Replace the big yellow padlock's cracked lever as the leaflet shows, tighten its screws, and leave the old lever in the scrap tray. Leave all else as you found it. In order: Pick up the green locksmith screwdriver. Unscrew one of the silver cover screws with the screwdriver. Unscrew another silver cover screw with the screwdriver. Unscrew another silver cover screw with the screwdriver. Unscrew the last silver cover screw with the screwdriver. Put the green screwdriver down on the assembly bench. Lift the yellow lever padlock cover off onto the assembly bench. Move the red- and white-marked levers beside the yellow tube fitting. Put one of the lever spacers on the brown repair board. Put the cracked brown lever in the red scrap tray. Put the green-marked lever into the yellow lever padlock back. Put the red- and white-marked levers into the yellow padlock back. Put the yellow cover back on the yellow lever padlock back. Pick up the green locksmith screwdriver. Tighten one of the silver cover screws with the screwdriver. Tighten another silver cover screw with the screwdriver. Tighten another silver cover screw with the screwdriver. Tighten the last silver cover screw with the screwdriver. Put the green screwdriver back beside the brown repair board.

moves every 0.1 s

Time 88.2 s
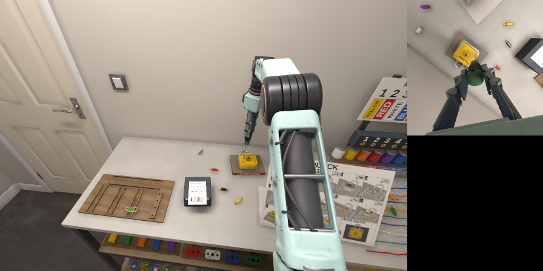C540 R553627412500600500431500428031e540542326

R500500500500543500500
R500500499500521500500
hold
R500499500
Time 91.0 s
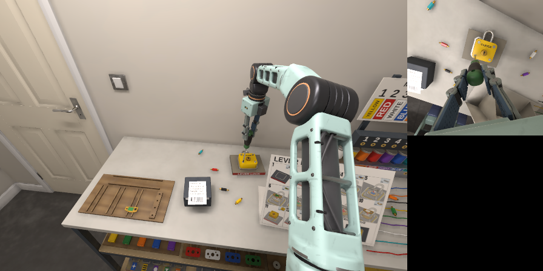C540 R554632412500600500580500560031e555545326

R500502500500448500500
R500502500500447500500
R500502500500447500500
R500502500500447500500
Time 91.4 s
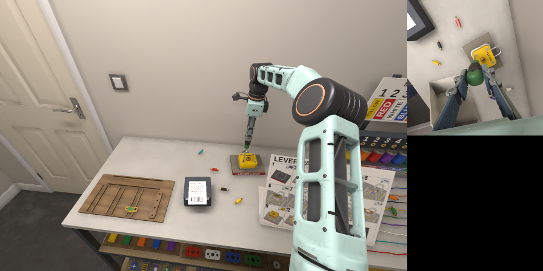C540 R554632412501600500512500599031e559546325

R500502500500448500500
R500502500500448500500
R499502500500447500500
R500502500499451500500
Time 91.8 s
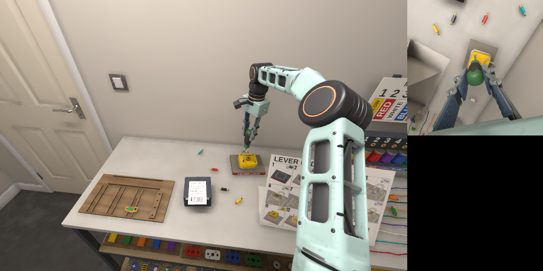C540 R554632412501600501438500579031e563548325

R500500500
R500498500499497501500
R500488499500505500500
R499480499500508500500
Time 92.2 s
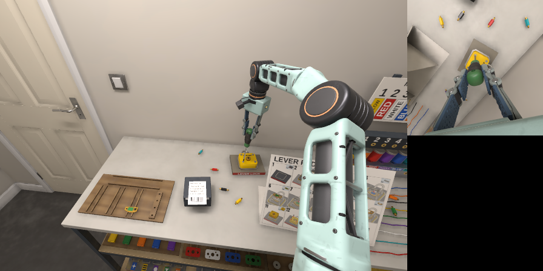C540 R554629412500600500431500573031e563548325

R499484500500525500500
R500495500499545500500
R500500500499554500500
R500500500500555500500
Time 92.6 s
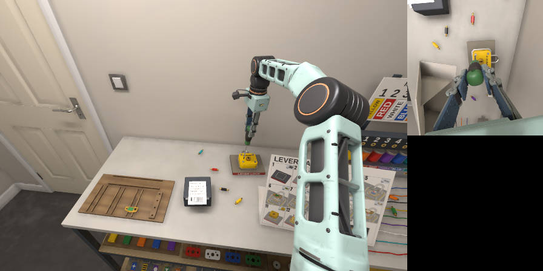C540 R554626412500600500491500600031e560546325

R500499500500555500500e495496500
R500500500500555500500
R500500500500555500500
R499500500500555500500
